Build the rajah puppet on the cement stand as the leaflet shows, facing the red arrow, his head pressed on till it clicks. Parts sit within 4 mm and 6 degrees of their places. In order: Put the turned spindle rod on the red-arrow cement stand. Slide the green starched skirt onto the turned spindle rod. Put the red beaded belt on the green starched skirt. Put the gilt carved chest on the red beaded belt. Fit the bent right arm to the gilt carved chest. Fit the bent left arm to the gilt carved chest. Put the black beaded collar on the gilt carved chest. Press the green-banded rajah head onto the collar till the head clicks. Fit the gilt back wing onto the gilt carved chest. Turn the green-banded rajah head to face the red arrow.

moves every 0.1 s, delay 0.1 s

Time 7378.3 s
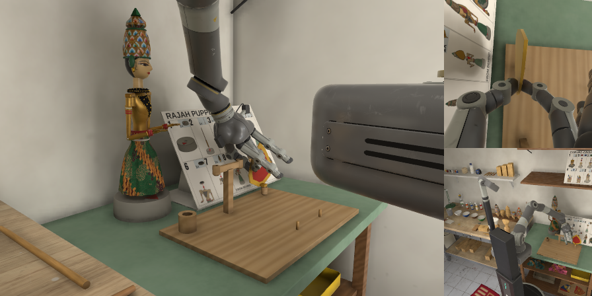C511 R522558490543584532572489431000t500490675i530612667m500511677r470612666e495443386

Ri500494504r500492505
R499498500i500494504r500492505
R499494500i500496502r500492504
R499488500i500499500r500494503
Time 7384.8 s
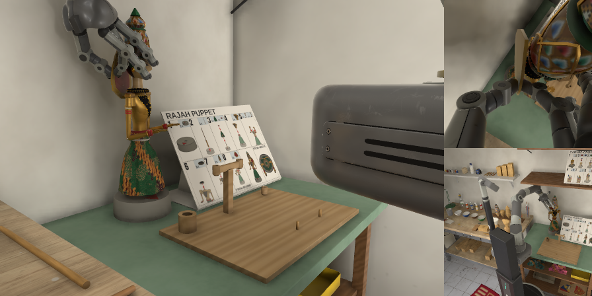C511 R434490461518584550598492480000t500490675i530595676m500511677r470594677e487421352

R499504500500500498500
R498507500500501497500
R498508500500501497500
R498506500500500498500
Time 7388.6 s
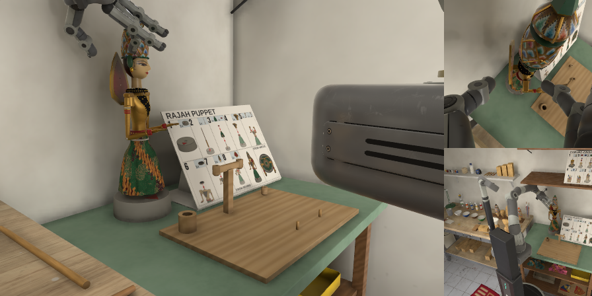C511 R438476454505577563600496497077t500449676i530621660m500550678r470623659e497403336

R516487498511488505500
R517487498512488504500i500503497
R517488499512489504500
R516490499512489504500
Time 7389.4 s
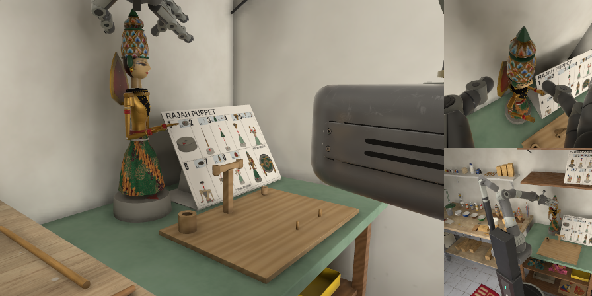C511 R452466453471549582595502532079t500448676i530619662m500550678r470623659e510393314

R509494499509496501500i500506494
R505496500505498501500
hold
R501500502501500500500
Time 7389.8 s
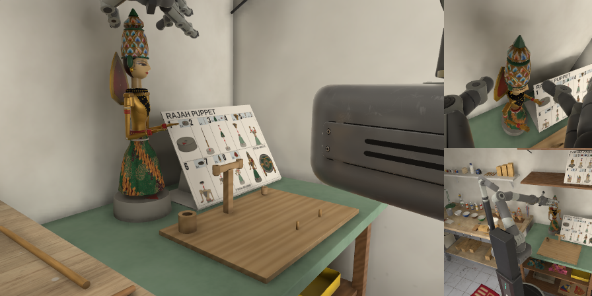C511 R454464453467541585593500537079t500448676i530619662m500550678r470623659e507396308

hold
hold
R499501503
R497503507e498499509
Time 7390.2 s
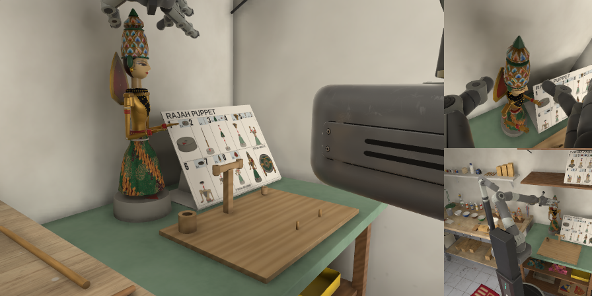C511 R454464453467541585593500537079t500448676i530619662m500550678r470623659e506397308

R494507513
R493508518
R492509520500499500500i500503497
R492510520
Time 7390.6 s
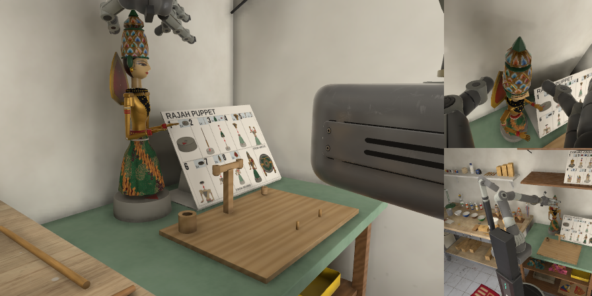C511 R451467460467541585593500537079t500448676i530619662m500550678r470623659e503398314

R492510520i500506495
R492508519
R495506514
R497504508
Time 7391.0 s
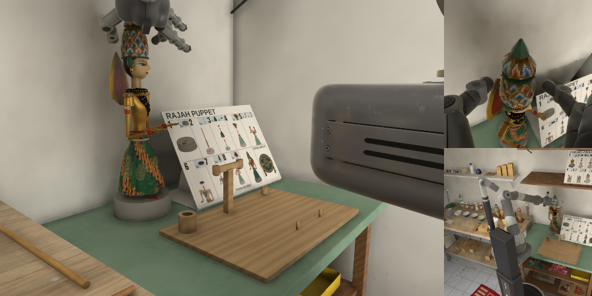C511 R448471468466541585593500537079t500448676i530623659m500550678r470623659e498401323

R499501503
hold
hold
Rt500504500m500496500r500502498
R500500500t500505500m500495500
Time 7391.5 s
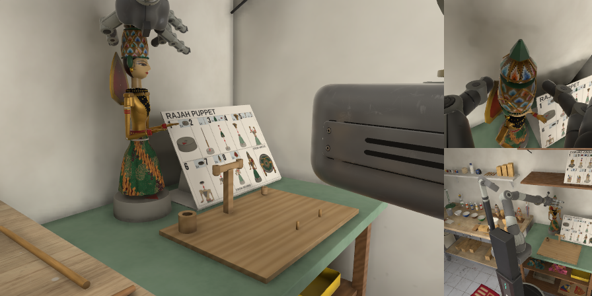C511 R447472470466541585593500537078t500448676i530624657m500550678r470623659e498402325

Rm500495500
Rt500505500m500495500
Rt500505500m500495500
Rt500505500m500495500
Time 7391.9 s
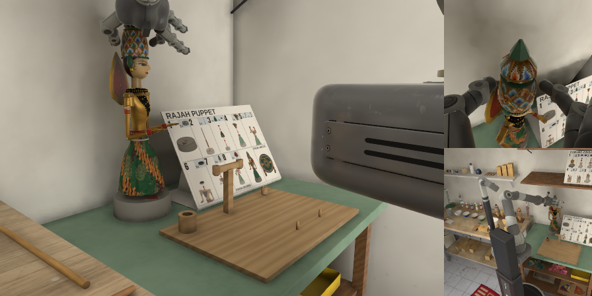C511 R447472470466541585593500537066t500454676i530624657m500544678r470622659e497402325

Rt500505500m500495500
Rt500505500m500495500
Rt500505500m500495500
Rt500506500m500495500
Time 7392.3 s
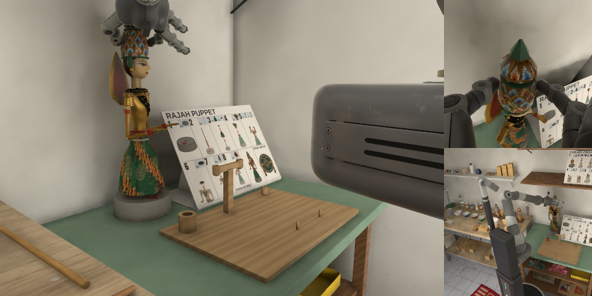C511 R447472470466541585593500537057t500458676i530624657m500539678r470622659e497402325

Rt500506500m500495500
Rt500501499m500498499
Rt500508498i500498501m500486497r500501499
Rt500516495i500495505m500474492r500497502
Rt500522494i500493506m500467489r500493506
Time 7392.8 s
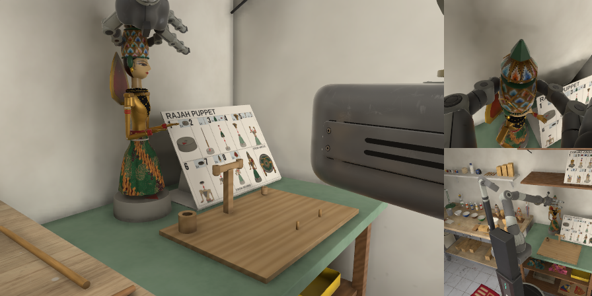C511 R447472470466541585593500537051t500462676i530623659m500536678r470621660e497402325

Rt500522494i500492506r500492506
Rt500522494i500492506m500467489r500494504
Ri500492506r500495503
Ri500492505r500493504
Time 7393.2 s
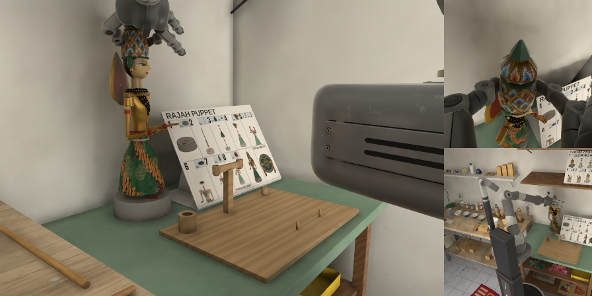C511 R447472470466541585593500537049t500463676i530614665m500535678r470612667e497402325

Ri500492505r500492505
R500500500500501500500i500492505r500492505
R499499500500503500500i500492505r500493504
R499499499500506500500
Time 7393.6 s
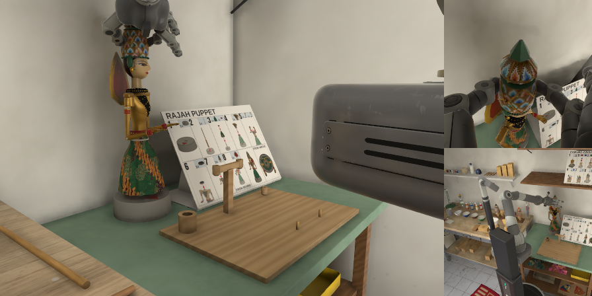C511 R447472470467541585593500537049t500463676i530605671m500535678r470604672e497402325

R499500500500509500500
R498500499500511500500i500499500r500498501
R498500499500512500500
R498500499501511500500i500499500r500498501
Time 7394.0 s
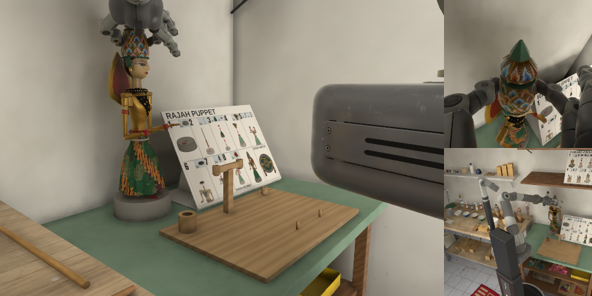C511 R447472470477541588597500525049t500463676i530599675m500535678r470599675e492408321

R498500500501511500500i500497501
R498500500500512500500
R498499500500512500500i500496501r500499500
R498499500500511500500
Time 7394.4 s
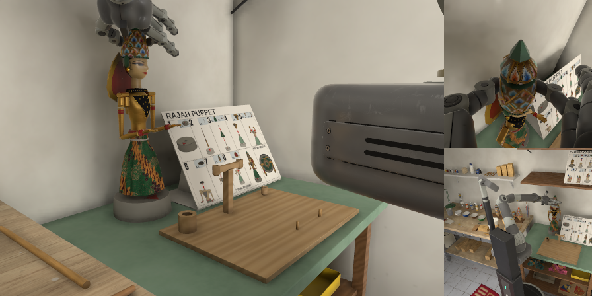C511 R446472470495541591600500505049t500463676i530596676m500535678r470598675e483420317

R498500500500511500500
R498500500501511500500r500498501
R498500500501510500500
R499500500500507500500
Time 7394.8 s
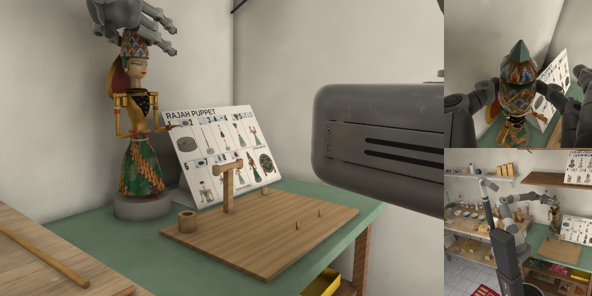C511 R446472469509541591600500491049t500463676i530594676m500535678r470597676e479427317

R501500501500504500500
R501500501500502500500
hold
hold
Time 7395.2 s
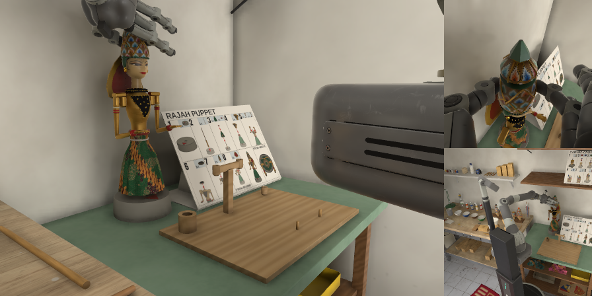C511 R446472470516541590599500483049t500463676i530594676m500535678r470595676e477430319

hold
R500500500500501500500
R499500500500502500500
R499499500500503500500
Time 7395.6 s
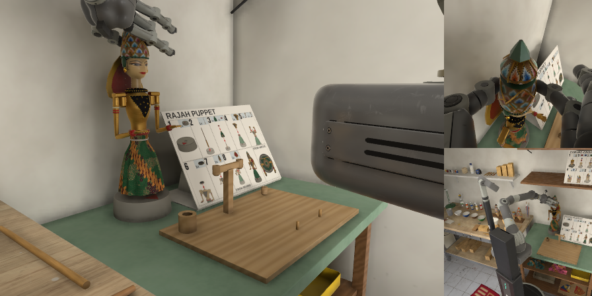C511 R446472469517541590598500482049t500463676i530594676m500535678r470595677e477431319

hold
R501500500500501500500
hold
hold
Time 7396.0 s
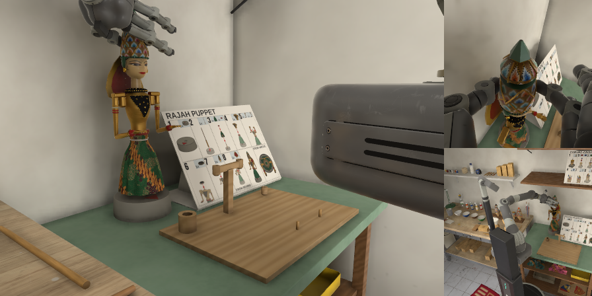C511 R446472469519541589598500479049t500463676i530594676m500535678r470595677e476432320

hold
Rt500511498m500483496
Rt500501500m500499500
Rt500498500m500501500
Rt500497500m500502500
R500500501t500496500m500503500
Rt500492500i500509496m500508500r500508496
Rt500487500i500519490m500513500r500517491
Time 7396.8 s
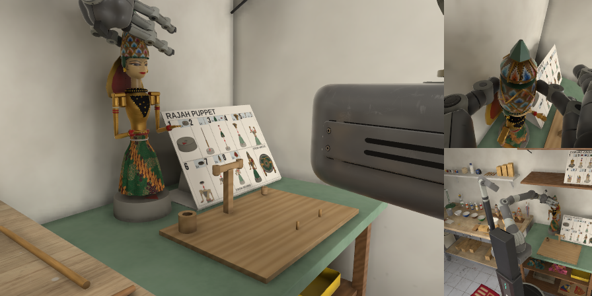C511 R446472469519541589598500479055t500459676i530594676m500538678r470595677e476432320

Rt500490500r500517490
Rt500493500i500516489r500516490
Ri500513490r500512491
Ri500511492r500511491
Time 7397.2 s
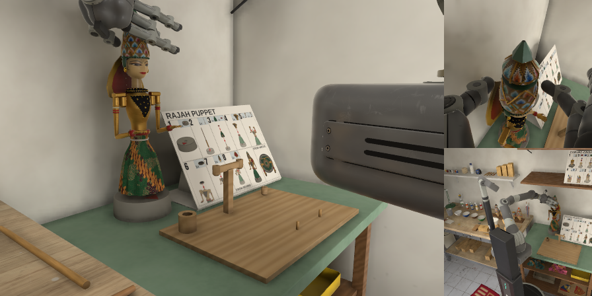C511 R446472470519541589598500479077t500449676i530613666m500550678r470613667e476432320

Rr500507494
R500498496i500503497r500505496
R499495491
R497491481i500501499
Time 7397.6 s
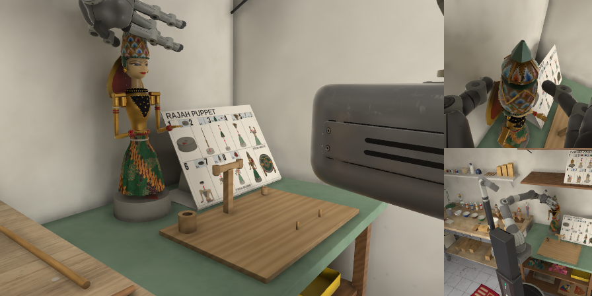C511 R446471468519541589598500479079t500448676i530623659m500550678r470625657e477431318

R496487471i500503497
R496484465i500503497r500501499
R495483463i500505496
R495487469i500503497
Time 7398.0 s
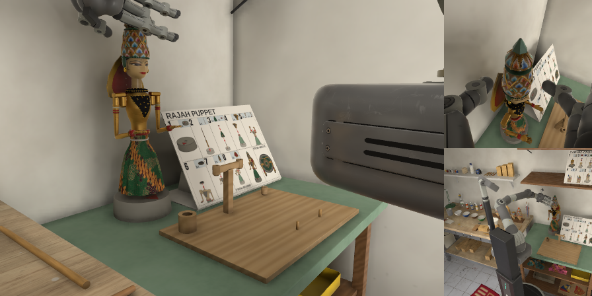C511 R444466457518541589598500480079t500447676i530621661m500550678r470624658e479429310

R497490479
R499495489i500504496
R500498496i500503497
hold
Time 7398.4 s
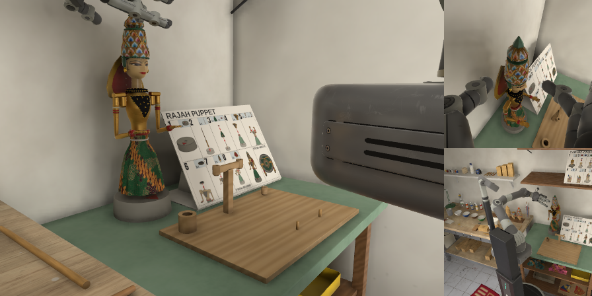C511 R442462447519541589598500480079t500447676i530620661m500550678r470623658e482427302

hold
R500503500498499500500i500503497
R500507500496498499500
R502513500493495498500i500503497
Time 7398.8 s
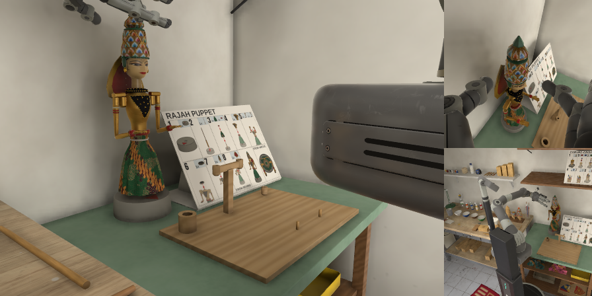C511 R442462447518542589598499480079t500447676i530619662m500550678r470623658e482426302

R502519500490493497500i500506494
R502521500488491496500
R501523500488490497500
R501524500488490498500
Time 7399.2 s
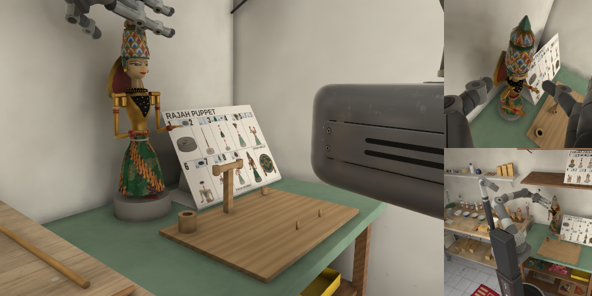C511 R442470447512553584599493490079t500447676i530618663m500550678r470623658e486418306

R501525499488489497500
R501526500488489498500
R502527500489489499500
R502527500489488499500
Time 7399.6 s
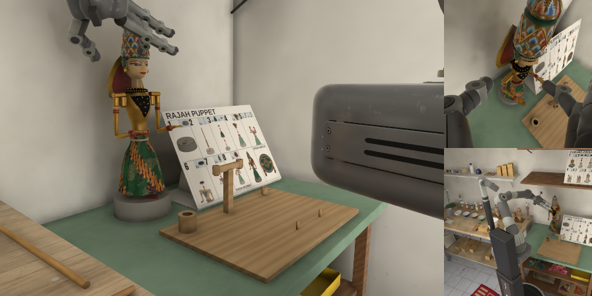C511 R442482446502567574599488508080t500447676i530619662m500550678r470623658e492408315

R502527499489487499500
R502528500490487500500
R502530500490487500500
R501530500491487501500
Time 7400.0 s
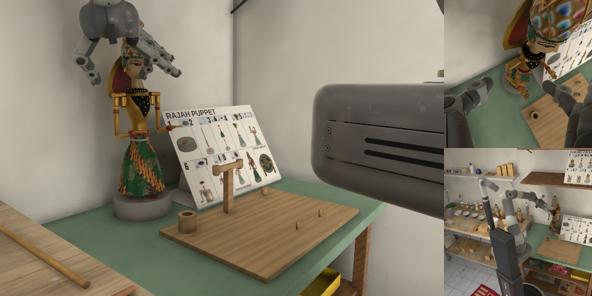C511 R443495446490577563595490528080t500447676i530619662m500550678r470623658e500400328

R501530500491487501500
R502530500491487501500
R502528500492488502500
R502521500494491502500
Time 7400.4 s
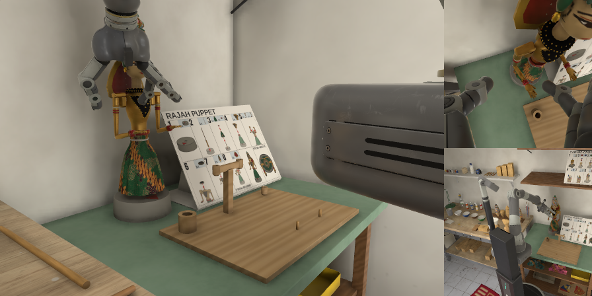C511 R443509446479585549588495547080t500447676i530619662m500550678r470623658e506397344

R502513500496494502500
R501506500
R501502500
hold
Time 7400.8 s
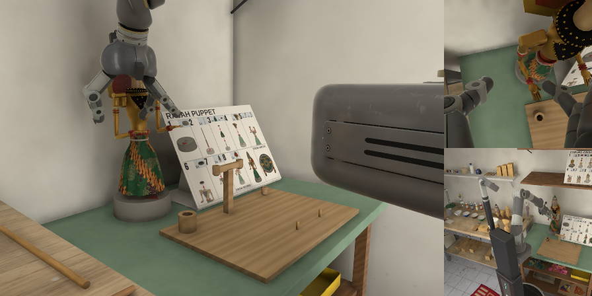C511 R443515445472587542583499556080t500447676i530619662m500550678r470623658e511397354

hold
hold
hold
R499504501
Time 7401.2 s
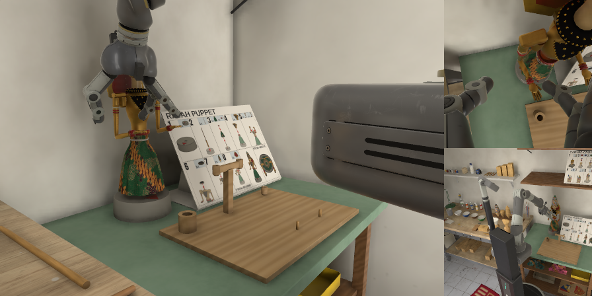C511 R443515445472587542583500556080t500447676i530619662m500550678r470623658e511397354

R499508502
R499514503
R498517503
R497518503
